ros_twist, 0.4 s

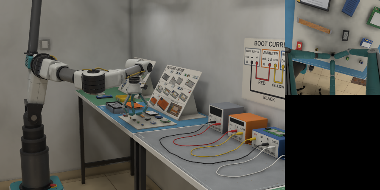R 498 -348 16, 0 0 -100, -22 -97 0, 13, tips 0 -14 163, 11 6 163, -11 6 163. Base. Camera -232 -2102 518, 40 90 -19, 91 -41 0

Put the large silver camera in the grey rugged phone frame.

twist: {linear: {x: 0.000, y: -0.001, z: -0.016}, angular: {x: 0.00, y: 0.00, z: 0.00}}
gripper: {position: 0.026}
thumb: {thumb_x: 0.000, thumb_y: -0.014, thumb_z: 0.010}
index: {index_x: 0.015, index_y: 0.009, index_z: 0.011}
middle: {middle_x: -0.015, middle_y: 0.009, middle_z: 0.010}
cmd_vel: {linear: {x: 0.000, y: 0.000}, angular: {z: 0.000}}
